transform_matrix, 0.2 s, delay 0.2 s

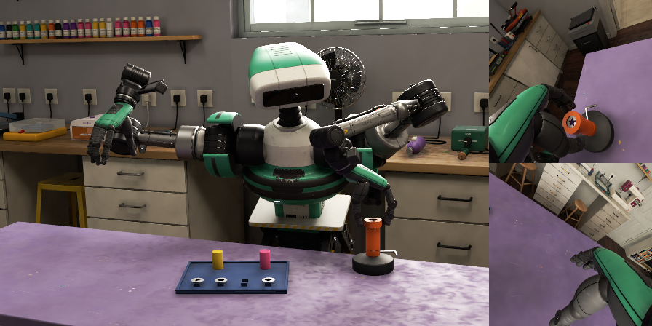R 445 -366 1061, 0 0 -100, 96 -29 0, 96, tips 15 -12 123, 21 106 124, 4 106 125, -13 107 122, -28 104 102. L 508 290 939, 0 -1 -100, 53 -85 1, 49, tips 15 -15 125, 24 -79 126, 6 -79 125, -10 -40 66, -21 -39 59. Base. Camera 2161 484 1401, -94 -28 -19, -28 96 -3
right matrix: 0.291 0.957 -0.001 0.445 0.957 -0.291 0.001 -0.366 0.001 -0.002 -1.000 1.061; gripper: 0.096; thumb: 0.015 -0.012 0.123; index: 0.021 0.106 0.124; middle: 0.004 0.106 0.125; ring: -0.013 0.107 0.122; little: -0.028 0.104 0.102
left matrix: 0.849 0.529 0.002 0.508 0.529 -0.849 -0.006 0.290 -0.001 0.006 -1.000 0.939; gripper: 0.049; thumb: 0.015 -0.015 0.125; index: 0.024 -0.079 0.126; middle: 0.006 -0.079 0.125; ring: -0.010 -0.040 0.066; little: -0.021 -0.039 0.059
base: 0.000 0.000 0.000

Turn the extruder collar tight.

right matrix: 0.291 0.957 -0.001 0.445 0.957 -0.291 0.002 -0.366 0.001 -0.002 -1.000 1.061
left matrix: 0.810 0.586 -0.002 0.508 0.586 -0.810 -0.005 0.290 -0.005 0.003 -1.000 0.938; gripper: 0.046; thumb: 0.015 -0.018 0.125; index: 0.024 -0.076 0.126; middle: 0.006 -0.077 0.126
